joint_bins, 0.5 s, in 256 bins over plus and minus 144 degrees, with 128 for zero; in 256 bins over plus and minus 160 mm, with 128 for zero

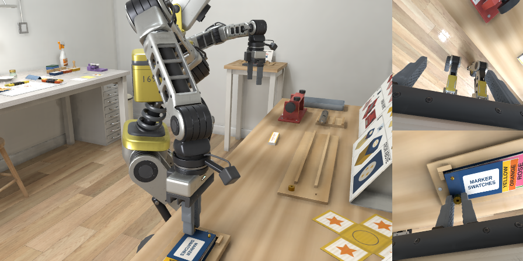R joints 37 135 -102 89 -39 49 143, -13 -664 42, 0 0 -100, -56 -83 0, 15. L joints 105 44 -87 115 -75 98 -108, 375 150 168, 0 0 -100, 0 -100 0, 110. Torso joints 321. Base. Camera -98 -1232 435, 15 93 -33, 99 -16 1

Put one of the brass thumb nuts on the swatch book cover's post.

128 128 128 128 128 128 128 69 128 128 128 128 128 128 128 255 128 128 128 128
